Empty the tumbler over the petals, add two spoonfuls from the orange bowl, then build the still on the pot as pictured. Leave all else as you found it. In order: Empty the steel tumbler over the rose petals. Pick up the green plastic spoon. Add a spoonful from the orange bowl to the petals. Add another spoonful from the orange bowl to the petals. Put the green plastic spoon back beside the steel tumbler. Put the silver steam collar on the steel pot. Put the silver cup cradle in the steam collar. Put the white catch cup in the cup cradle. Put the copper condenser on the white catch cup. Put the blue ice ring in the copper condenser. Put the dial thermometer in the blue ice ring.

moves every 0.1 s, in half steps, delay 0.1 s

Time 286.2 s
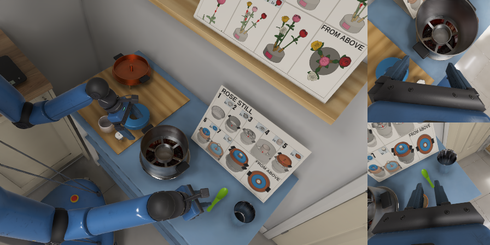C557 R532719313562572530543500410030e420702286 L464721385548587492481501402094e366704383

L414538549500480494500
L412536549500478494500
L412532549500478494500
L412530549500480494500
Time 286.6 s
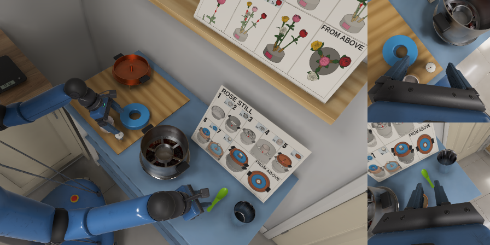C557 R532719313562572530543500410030e420702286 L445729396553585499497501400094e342705380

L412528547500480494500
L418528545500482494500
L442532535500488496500
L472534524500492498500
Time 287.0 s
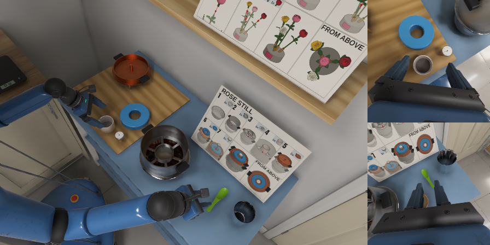C557 R532719313562572530543500410030e420702286 L426736406557582506511500401094e323700369

L494530512
L504524504
L504512502
hold
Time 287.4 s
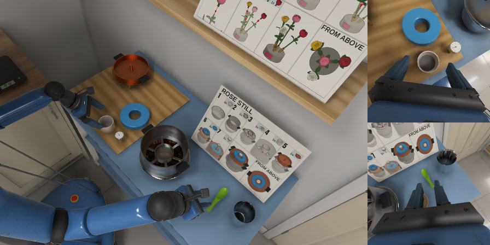C557 R532720313562572530543500410030e420702286 L425742408557582508513500401094e321699365

hold
hold
hold
hold
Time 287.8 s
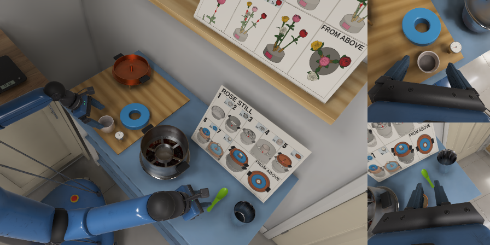C557 R532719313562572530543500410030e420702286 L425742408557582508513500401094e322699365

hold
L502504500
L506518498
L510534498
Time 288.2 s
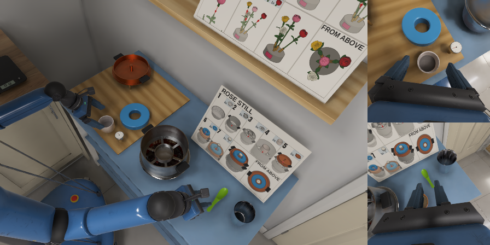C557 R532719313562572530543500410030e420702286 L425743409557582508513500401094e322699365

L514542498
L516540500
L512526502
L506514500
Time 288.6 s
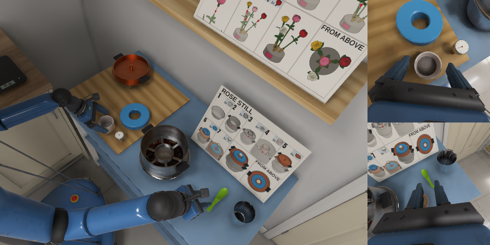C557 R532719313562572530543500410030e420702286 L428751408557582508513500401094e323700367

hold
hold
L498500500
L500500502500500500460
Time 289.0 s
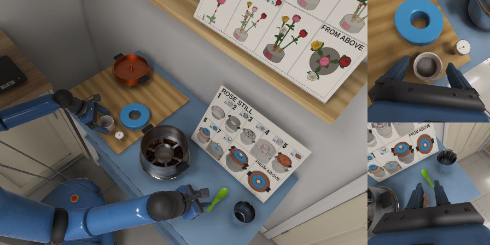C557 R532719313562572530543500410030e420702286 L429752408557582508513500401094e324700368

L500500502500500500460
L500500500500500500460
L500500498500500500460
L500500498500500500460
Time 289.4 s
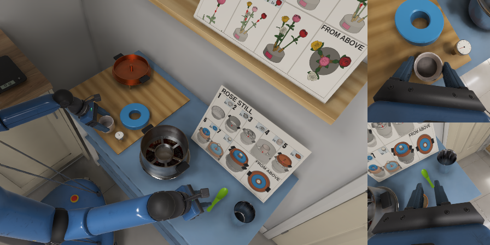C557 R532720313562572530543500410030e420702286 L429753408557582508513500401067e324700368

L498500500500500500490
L498500500500500500490
L500500500500500500490
hold
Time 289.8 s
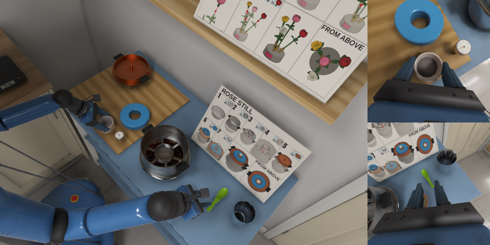C557 R532719313562572530543500410030e420702286 L429753408557582508513500401067e324700368

hold
hold
hold
hold
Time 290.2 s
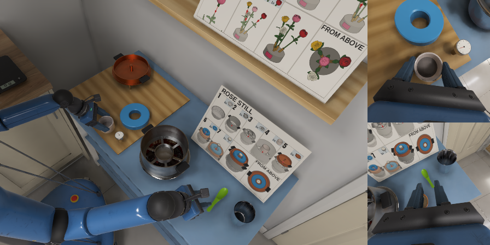C557 R532719313562572530543500410030e420702286 L429753408557582508513500401067e324700368

hold
hold
L500486500
L502468500
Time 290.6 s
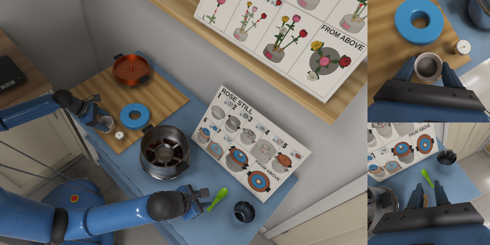C557 R532719313562572530543500410030e420702286 L429752408557582508513500401067e324700368

L508446494500502500500
L518430488500504500500
L534420480500510500500
L550418470500514500500
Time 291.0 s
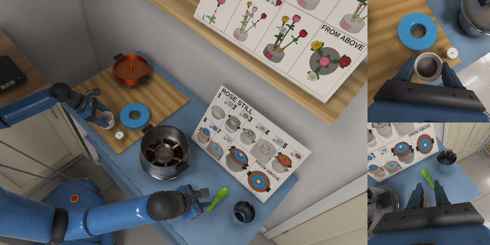C557 R532719313562572530543500410030e420702286 L431739406557582506511500401067e325701369

L558420465500516500500
L562422461500518500500
L570432457498520500500
L576444453498520500500
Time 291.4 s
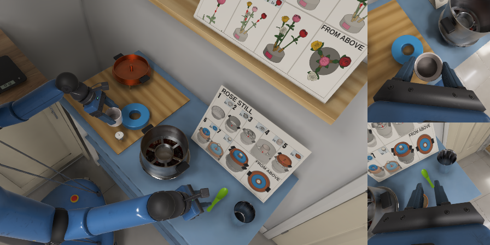C557 R532719313562572530543500410030e420702286 L444722398557582499498501400067e338704377

L582454451500520500500
L586462447500518498500
L589466445500518498500
L588468445500518500500
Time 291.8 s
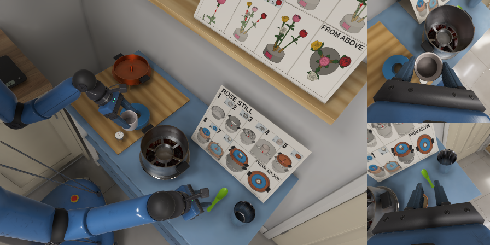C557 R532719313562572530543500410030e420702286 L463713387557582491484501401067e359705383

L588474447498516500500
L588480447498516498500
L588490447500516498500
L586500449500514500500
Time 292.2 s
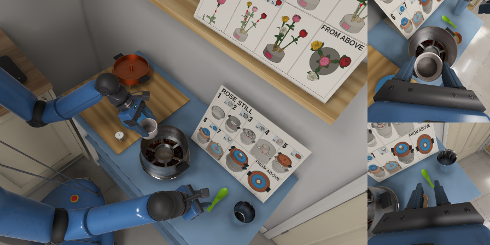C557 R532720313562572530543500410030e420702286 L483708375555582484471500404067e380701383

L564510461500512500500
L540516474500508498500
L516516490
L502510500
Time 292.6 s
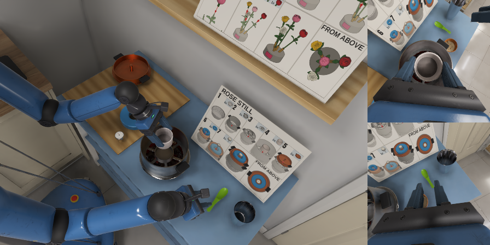C557 R532720313562572530543500410030e420702286 L496710367553582480464500407067e392696381

hold
hold
L500500500
hold
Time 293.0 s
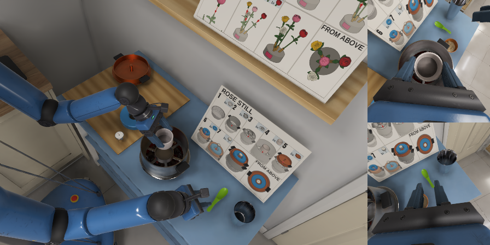C557 R532719313562572530543500410030e420702286 L496711367554582480464500407067e391696381

hold
hold
hold
hold
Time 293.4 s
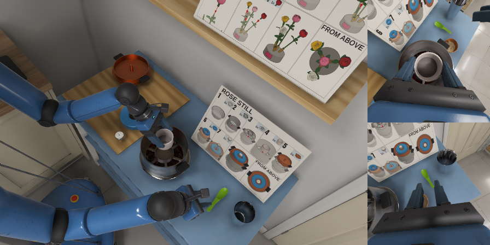C557 R532720313562572530543500410030e420702286 L496712367554582480464500407067e392696381

hold
L500512500
L500526500
L498540500
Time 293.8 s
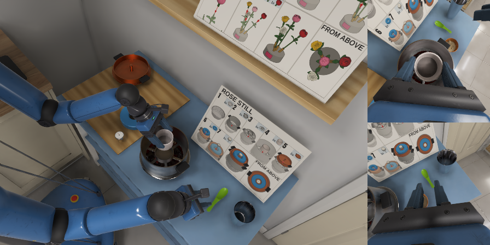C557 R532720313562572530543500410030e420702286 L496714367553582480464500407067e391696381

L498550500
L498556500
L500556500
L498550500
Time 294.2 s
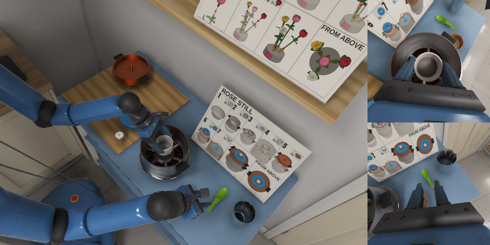C557 R532719313562572530543500410030e420702286 L496723367553582480464500407067e388697381

L498542500
L500532500
L500526500
L498518500
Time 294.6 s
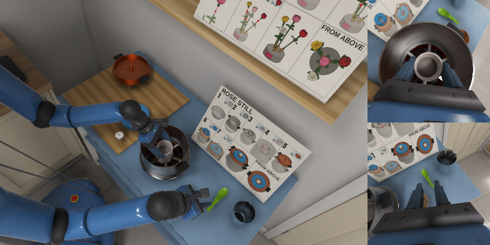C557 R532720313562572530543500410030e420702286 L496734367554582480464500407067e386698381

L498510500
L498506500
L500504500500500500513
hold
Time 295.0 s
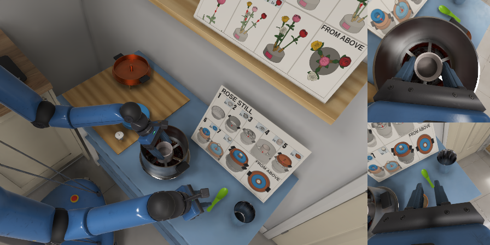C557 R532719313562572530543500410030e420702286 L496736367554582480464500407067e385699381

hold
hold
hold
hold
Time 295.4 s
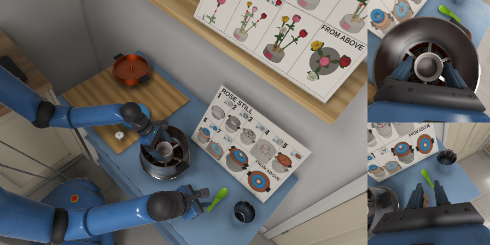C557 R532720313562572530543500410030e420702286 L496737367554582480464500407080e385698381

hold
hold
hold
hold
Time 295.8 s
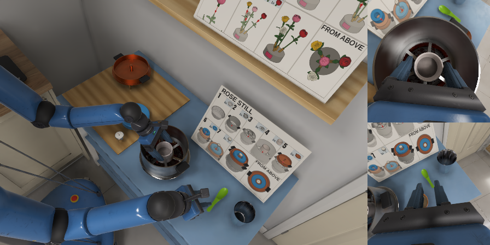C557 R532719313562572530543500410030e420702286 L496737367554582480464500407080e385698381

hold
hold
hold
hold
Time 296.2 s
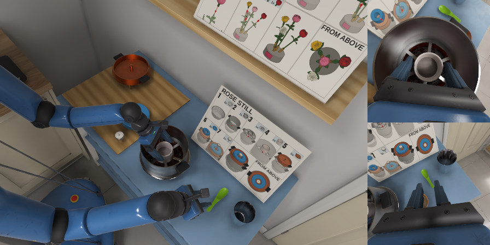C557 R532720313562572530543500410030e420702286 L496737367554582480464500407080e385698381

hold
L498488500
L498472500
L500454500
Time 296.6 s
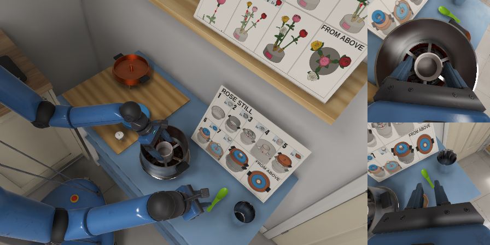C557 R532720313562572530543500410030e420702286 L496735367554582480464500407080e385698381

L500438502
L496438512
L492446522
L484460538500502498500
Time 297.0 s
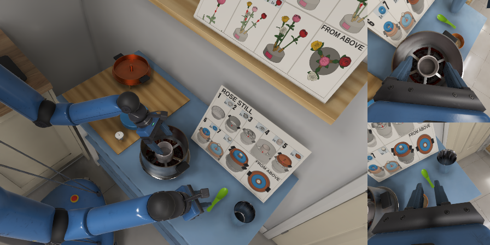C557 R532720313562572530543500410030e420702286 L495722369554582480464500407080e387698381

L478472552
L471486568498500498500
L465498582498500498500
L461508590498500498500
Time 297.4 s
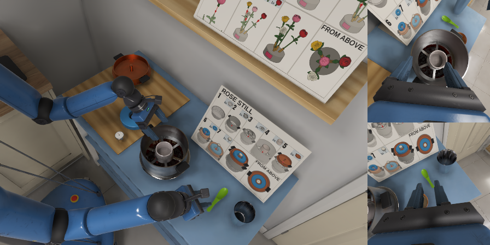C557 R532720313562572530543500410030e420702286 L490717382555581479463500407080e385699385

L461510592498500496470
L459512594
L459510596500500496500
L459510596498500496500
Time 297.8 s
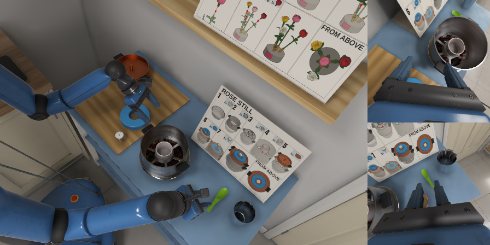C557 R532719313562572530543500410030e420702286 L481719403557579477463500407080e378701390

L459510594
L459512594500500498500
L459512596500500496500
L459512594498500496500
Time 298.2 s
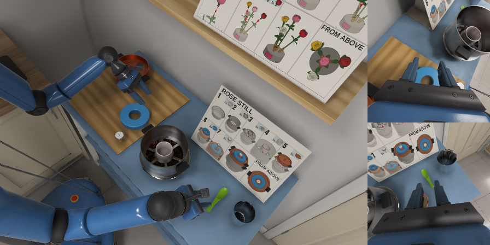C557 R532719313562572530543500410030e420702286 L472722424559577476463500407050e374701395

L459510594
L461510596500500498500
L459510594500500496500
L459510594500500496500
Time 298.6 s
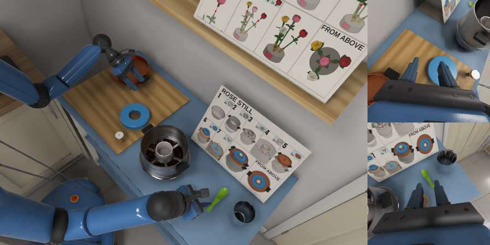C557 R532719313562572530543500410030e420702286 L463724445561575475462500407050e373700403

L459510596500500498500
L459510596498500498500
L459510594498500498500
L461510594500500496500
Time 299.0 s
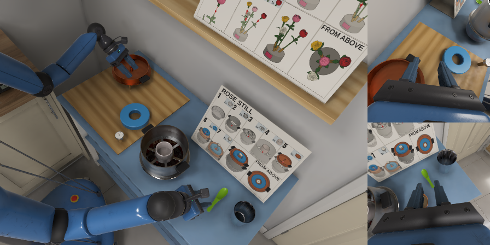C557 R532719313562572530543500410030e420702286 L454727466563573474462500407050e373696414

L459510594500500496500
L459510592
L463512588500500498500
L477520564
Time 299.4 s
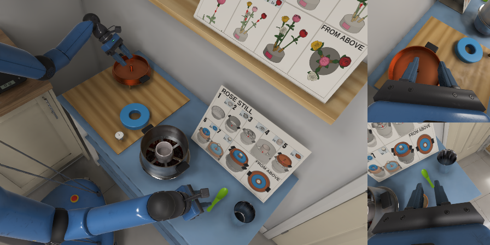C557 R532719313562572530543500410030e420702286 L445729487565571473462500408050e373689428

L492528534
L504526512500500500500
L506520500
L504510498
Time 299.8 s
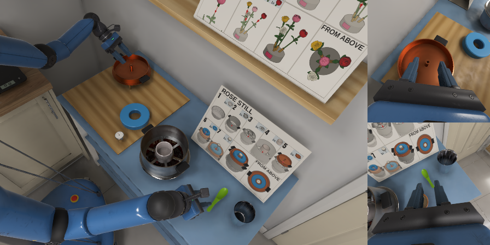C557 R532719313562572530543500410030e420702286 L443735494565570472461500408050e374683437

hold
hold
hold
hold
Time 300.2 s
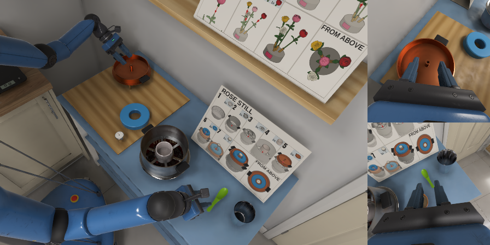C557 R532719313562572530543500410030e420702286 L444736494565571473461500408050e374682437

hold
hold
hold
L506512496
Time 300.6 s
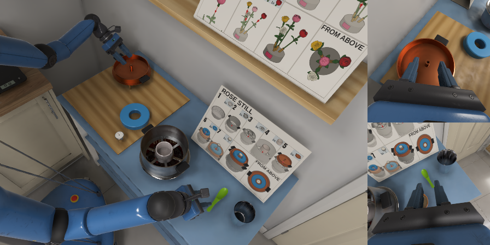C557 R532720313562572530543500410030e420702286 L444736494565571473461500408050e374682437

L512526494
L516536494
L518542494
L516538494
